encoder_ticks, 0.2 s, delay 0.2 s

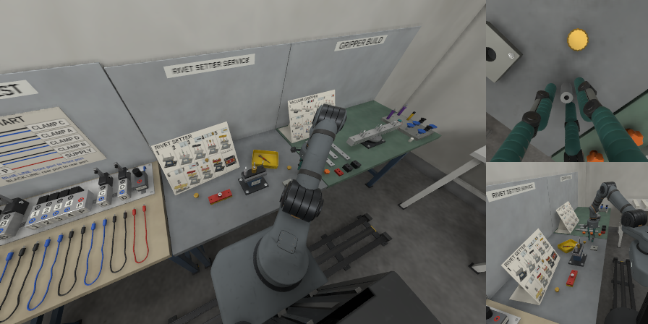R joints 50 0 56 90 -10 39 30, 433 -439 31, 1 0 -100, 100 1 1, 33. Torso joints 791. Camera 12 138 822, 60 -26 -75, -40 -92 0
2617,2044,2684,3074,1937,2490,2385,33,791

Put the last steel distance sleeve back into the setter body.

2617,2044,2685,3074,1937,2488,2386,8,791
